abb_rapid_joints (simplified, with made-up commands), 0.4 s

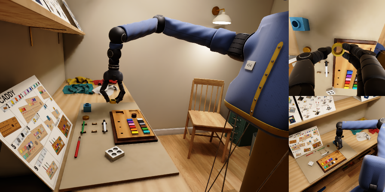R joints 109 44 -118 101 -73 9 -42, 782 -309 913, 2 -1 -100, -99 -14 -1, 30, tips 0 -26 176, 15 24 177, -15 28 178. Torso joints 659. Base. Camera 740 645 1237, -15 -94 -30, -99 13 8
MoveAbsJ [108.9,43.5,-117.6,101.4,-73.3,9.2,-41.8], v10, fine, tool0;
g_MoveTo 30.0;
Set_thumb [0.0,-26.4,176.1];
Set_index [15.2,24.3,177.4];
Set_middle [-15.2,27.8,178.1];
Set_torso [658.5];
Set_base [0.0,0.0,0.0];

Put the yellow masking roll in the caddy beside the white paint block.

MoveAbsJ [109.0,43.8,-115.5,115.6,-73.5,6.3,-28.0], v300, fine, tool0;
g_MoveTo 15.5;
Set_thumb [0.0,-18.3,173.6];
Set_index [15.2,21.7,176.8];
Set_middle [-15.2,18.7,175.4];
Set_torso [657.6];
Set_base [-0.1,0.0,0.0];
